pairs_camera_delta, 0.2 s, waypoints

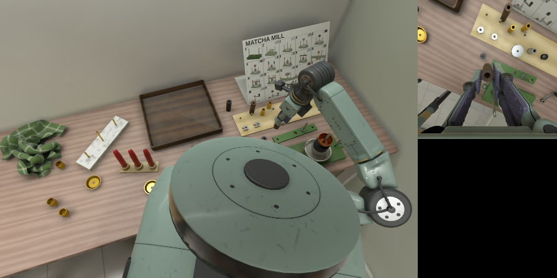R 255 -70 914, -11 38 92, 73 -60 34, 19. Base. Camera 941, -1 -51 -86

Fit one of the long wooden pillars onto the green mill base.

position x=+42 y=+18 z=-34 rotation rx=-0.5 ry=+0.1 rz=+0.2 grip=-6
